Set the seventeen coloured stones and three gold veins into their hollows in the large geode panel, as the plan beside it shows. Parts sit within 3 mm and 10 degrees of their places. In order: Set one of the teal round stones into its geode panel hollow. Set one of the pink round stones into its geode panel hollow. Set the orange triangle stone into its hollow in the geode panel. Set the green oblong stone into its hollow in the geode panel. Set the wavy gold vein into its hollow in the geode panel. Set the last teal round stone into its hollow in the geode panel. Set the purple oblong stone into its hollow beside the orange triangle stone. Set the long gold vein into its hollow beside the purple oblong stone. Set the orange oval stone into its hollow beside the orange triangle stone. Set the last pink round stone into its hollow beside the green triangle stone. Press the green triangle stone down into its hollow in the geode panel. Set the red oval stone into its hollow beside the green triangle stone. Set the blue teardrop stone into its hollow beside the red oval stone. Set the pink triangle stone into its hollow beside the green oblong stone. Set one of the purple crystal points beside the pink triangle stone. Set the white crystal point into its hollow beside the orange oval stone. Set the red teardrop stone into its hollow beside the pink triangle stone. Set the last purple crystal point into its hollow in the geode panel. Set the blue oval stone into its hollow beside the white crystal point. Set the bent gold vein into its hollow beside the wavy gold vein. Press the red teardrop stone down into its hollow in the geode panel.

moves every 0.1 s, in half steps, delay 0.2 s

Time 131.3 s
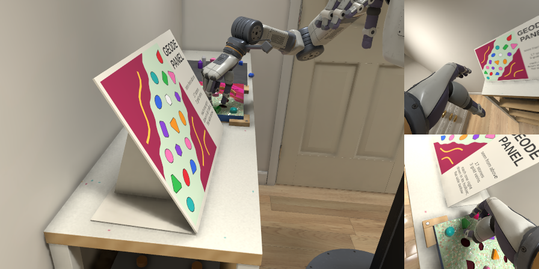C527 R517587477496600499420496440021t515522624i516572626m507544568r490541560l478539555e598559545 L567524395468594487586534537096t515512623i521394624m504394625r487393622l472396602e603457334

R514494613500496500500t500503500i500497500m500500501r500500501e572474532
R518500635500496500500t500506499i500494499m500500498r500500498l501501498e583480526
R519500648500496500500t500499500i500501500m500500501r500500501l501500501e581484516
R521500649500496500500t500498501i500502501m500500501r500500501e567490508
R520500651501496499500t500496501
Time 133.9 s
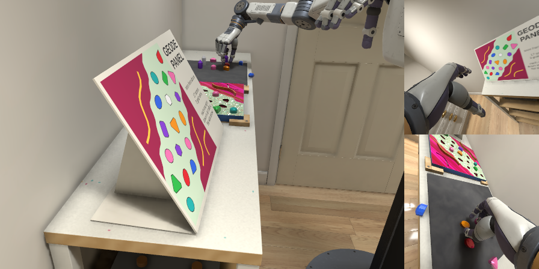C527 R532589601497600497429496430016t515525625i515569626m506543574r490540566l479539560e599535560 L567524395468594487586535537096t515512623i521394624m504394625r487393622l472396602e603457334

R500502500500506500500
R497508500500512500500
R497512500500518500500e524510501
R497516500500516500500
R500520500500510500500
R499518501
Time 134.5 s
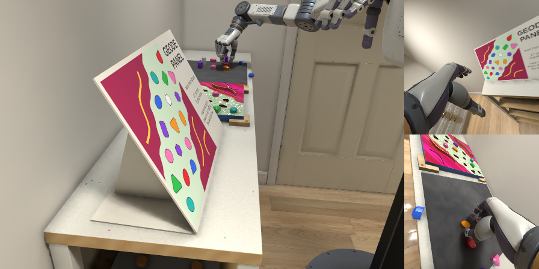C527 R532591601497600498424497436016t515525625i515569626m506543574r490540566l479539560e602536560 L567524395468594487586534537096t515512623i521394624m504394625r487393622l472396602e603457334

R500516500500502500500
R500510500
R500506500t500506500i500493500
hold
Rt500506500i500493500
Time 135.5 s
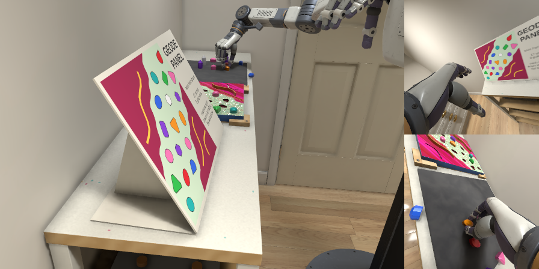C527 R532595601497600498421497439007t515531625i516561627m506543574r490540566l479539560e602538559 L567524395468594487586534537096t515512623i521394624m504394625r487393622l472396602e603457334

Ri502489496m500500497r500500497l501500497
R500490500t501513496i502489496m500500497r500500497
R499478499m500500497r500500497l501501497
R498458496m500500497r500500497
R497448486
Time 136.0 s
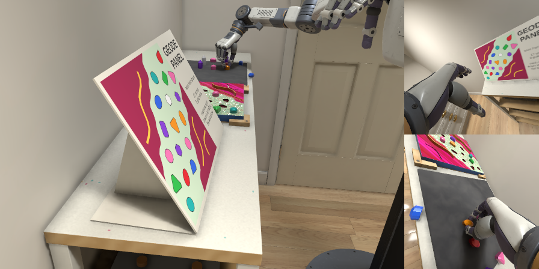C527 R532594601497600498420497439006t515531624i516560625m506544570r490540562l479539556e603538559 L567524395468594487586534537096t515512623i521394624m504394625r487393622l472396602e603457334

R489454459500496500500m500500497r500501497l500500498
R478474427500492500500
R466490393500488500500
R457498371500486500500m500500497r499501498l500501499e527530487
R454500357499486501500e517526488
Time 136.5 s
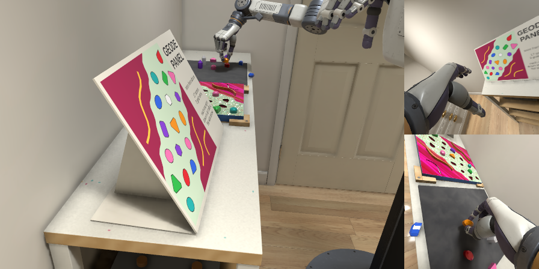C527 R529584591497600498423497437005t515531624i516560625m507544566r490541558l479540553e608538560 L567524395468594487586535537096t515512623i521394624m504394625r487393622l472396602e603457334

R455500353499486501500e505520491
R455500353497484500500t502512497m500501499r500501499l500501499
R454500354497484500500
R451500354499486501500
R452500358499486501500
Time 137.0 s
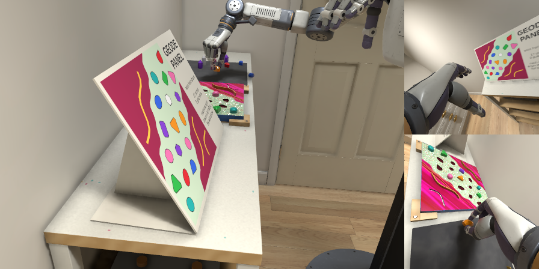C527 R518584555498600498431497427006t515531624i516560625m507544563r490542556l478541551e612544557 L567524395468594487586534537096t515512623i521394624m504394625r487393622l472396602e603457334

R458500372499486501500e456490500
R468504398499490501500
R480514434499494501500
R489524468
R495526490499498499500
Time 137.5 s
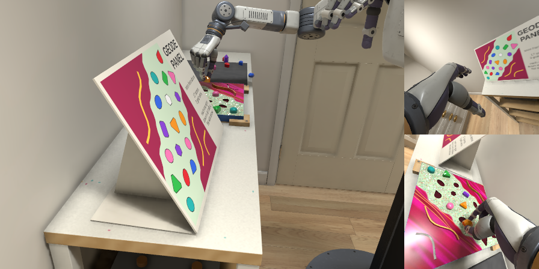C527 R508585524498600498439497420006t516531624i516560625m507545563r490542556l478542551e602544557 L567524395468594487586535537096t515512623i521394624m504394625r487393622l472396602e603457334

R499520499
hold
hold
hold
hold
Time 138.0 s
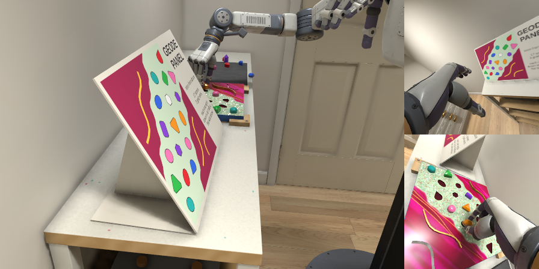C527 R507589522498600497441497420006t516531624i516560625m507545563r490542556l478542551e600545556 L567524395468594487586534537096t515512623i521394624m504394625r487393622l472396602e603457334

hold
R497502500501502501500
hold
R499506499501502501500
R500510500501502501500
R500512500
R500510500501500501500
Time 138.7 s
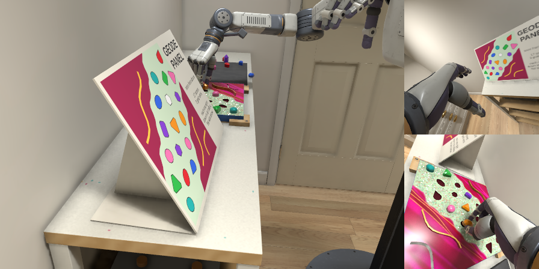C527 R507590522497600498440497420006t516531624i516560625m507545563r490542556l478542551e601545556 L567524395468594487586534537096t515512623i521394624m504394625r487393622l472396602e603457334

R499508499
hold
hold
hold
hold
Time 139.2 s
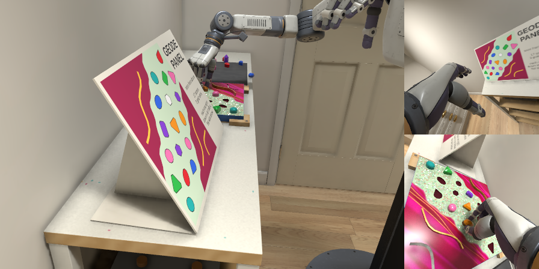C527 R507592522497600499439497421006t516531624i516560625m507545563r490542556l478542551e601546555 L567524395468594487586535537096t515512623i521394624m504394625r487393622l472396602e603457334

R500500500500504500500
R501498501501506501500
R501500501
hold
R500502500t500513496i501489497r500501500
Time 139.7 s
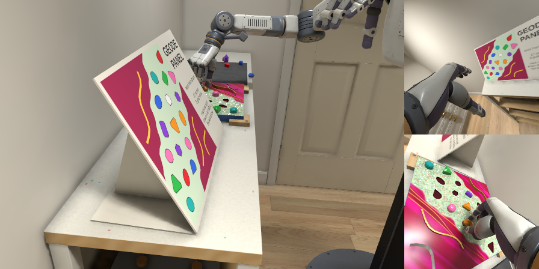C527 R507592522496600499438497422006t516531624i516560625m507545563r490542556l478542551e602546555 L567524395468594487586535537096t515512623i521394624m504394625r487393622l472396602e603457334

hold
R499502499
hold
R497500500
R499500501
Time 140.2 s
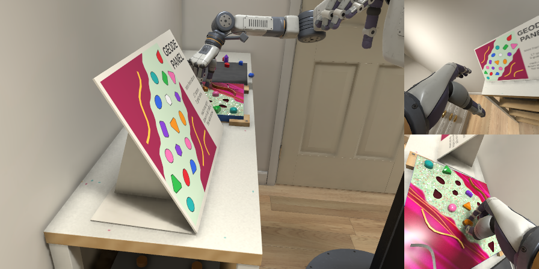C527 R507592522496600500437497422006t516532624i515561626m507545563r490543556l478542551e602546555 L567524395468594487586534537096t515512623i521394624m504394625r487393622l472396602e603457334

R500500503
hold
hold
R500500500
Ri502487496
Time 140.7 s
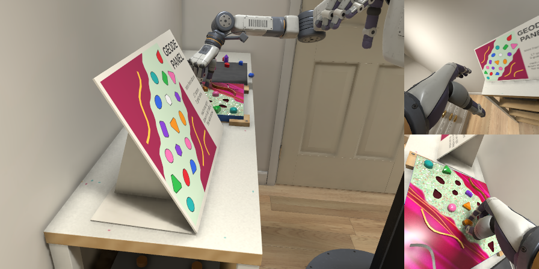C527 R507592522496600500437497422006t516532624i515561626m507545563r490543556l478542551e602546555 L567524395468594487586534537096t515512623i521394624m504394625r487393622l472396602e603457334

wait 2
Rt500506498i501493498
Rt500501500i500500501
Rt500498500i500502500
R500498500t500496500i499504499
R500492500t500493500i500507499m500500502r500499502l500499501
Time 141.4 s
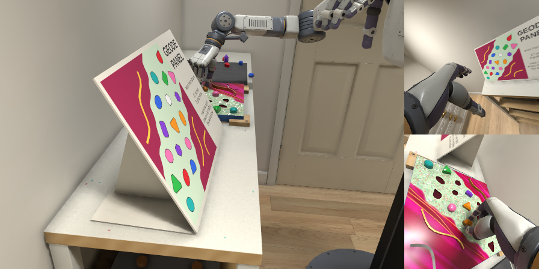C527 R507592522496600500437497422007t515532624i515562626m507545563r490543556l478542551e602546555 L567524395468594487586534537096t515512623i521394624m504394625r487393622l472396602e603457334

R500480500m500499505r500500504l500499503
R502464504500502500500t500498500i500503500m500499504r500498506l500499503
R503454514500506500500t500498500i500502500m500499507r500499503l501499505
R505464544500518500500m500500503r500500502l500500503
R511480579499532499500r500500502l500500503
